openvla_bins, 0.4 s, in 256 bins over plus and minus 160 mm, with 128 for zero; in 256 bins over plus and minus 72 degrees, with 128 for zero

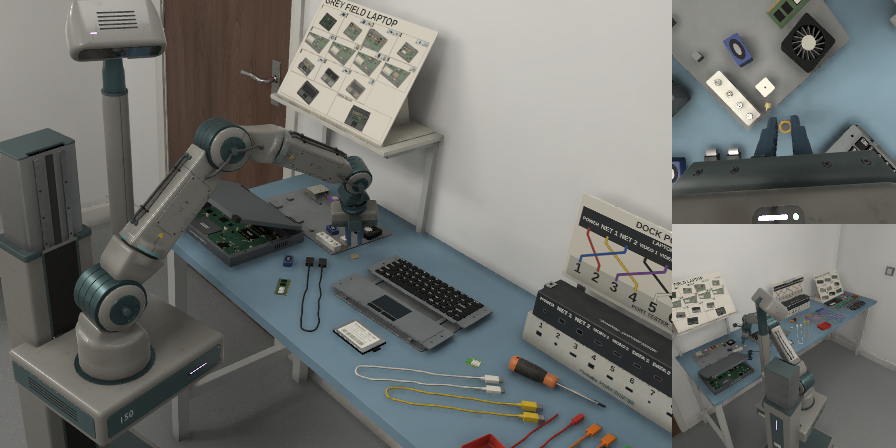R 46 42 1941, 2 70 71, 100 -4 1, 16. Base. Camera 1013, 8 -87 -48

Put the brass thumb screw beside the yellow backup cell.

121 126 136 115 78 89 38 128 128 128
